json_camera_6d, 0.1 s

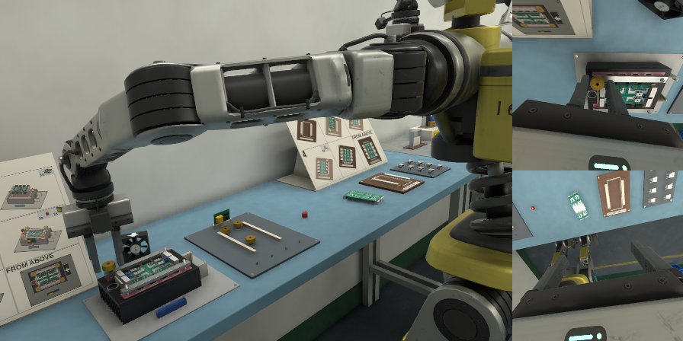R 396 -266 1023, 7 96 28, 75 -24 62, 110. L -279 173 718, 8 96 28, 88 -20 43, 31. Base. Camera 428, -7 -96 -28
{"right": {"position": [0.396, -0.266, 1.023], "rotation": [-0.662, -0.166, 0.731, 0.746, -0.241, 0.620], "gripper": 0.110}, "left": {"position": [-0.279, 0.173, 0.718], "rotation": [-0.465, -0.213, 0.859, 0.882, -0.196, 0.429], "gripper": 0.031}, "base": [0.000, 0.000, 0.000]}

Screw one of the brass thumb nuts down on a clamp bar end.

{"right": {"position": [0.396, -0.266, 1.023], "rotation": [-0.662, -0.166, 0.731, 0.746, -0.242, 0.620], "gripper": 0.110}, "left": {"position": [-0.279, 0.173, 0.718], "rotation": [-0.049, -0.275, 0.960, 0.996, -0.085, 0.026], "gripper": 0.011}, "base": [0.000, 0.000, 0.000]}
